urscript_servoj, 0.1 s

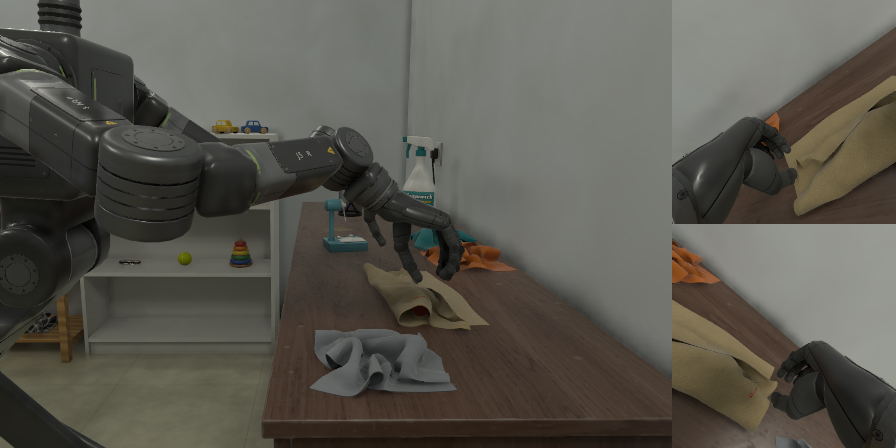R joints 68 40 -72 95 32 -62 55, 610 -169 886, 20 1 -98, 98 8 20, 23, tips 15 28 124, 21 65 126, 4 66 125, -13 65 122, -27 67 110. L joints 55 21 -56 96 14 -83 58, 588 81 885, 19 1 -98, -98 -8 -19, 22, tips 15 -28 124, 21 -66 126, 4 -65 125, -13 -66 121, -27 -68 110. Torso joints 276. Base. Camera 429 -964 1108, 5 98 -18, 100 -4 1
servoj([1.1813, 0.6947, -1.2480, 1.6578, 0.5666, -1.0812, 0.9671]) # right
rq_move(195) # right
set_thumb([0.015, 0.028, 0.124]) # right
set_index([0.021, 0.065, 0.126]) # right
set_middle([0.004, 0.066, 0.125]) # right
set_ring([-0.013, 0.065, 0.122]) # right
set_little([-0.027, 0.067, 0.110]) # right
servoj([0.9655, 0.3674, -0.9787, 1.6725, 0.2366, -1.4530, 1.0185]) # left
rq_move(195) # left
set_thumb([0.015, -0.028, 0.124]) # left
set_index([0.021, -0.066, 0.126]) # left
set_middle([0.004, -0.065, 0.125]) # left
set_ring([-0.013, -0.066, 0.121]) # left
set_little([-0.027, -0.068, 0.110]) # left
set_torso([0.276])
set_base([0.000, 0.000, 0.0000])

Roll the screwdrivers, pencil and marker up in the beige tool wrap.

servoj([1.1763, 0.7002, -1.2452, 1.6730, 0.5524, -1.0813, 0.9799]) # right
rq_move(193) # right
set_index([0.021, 0.066, 0.126]) # right
set_middle([0.004, 0.065, 0.126]) # right
set_ring([-0.013, 0.066, 0.122]) # right
set_little([-0.028, 0.067, 0.110]) # right
servoj([0.9639, 0.3727, -0.9832, 1.6865, 0.2246, -1.4546, 1.0193]) # left
rq_move(196) # left
set_thumb([0.015, -0.027, 0.124]) # left
set_ring([-0.012, -0.066, 0.122]) # left
set_little([-0.028, -0.068, 0.110]) # left
set_base([0.000, 0.000, -0.0001])
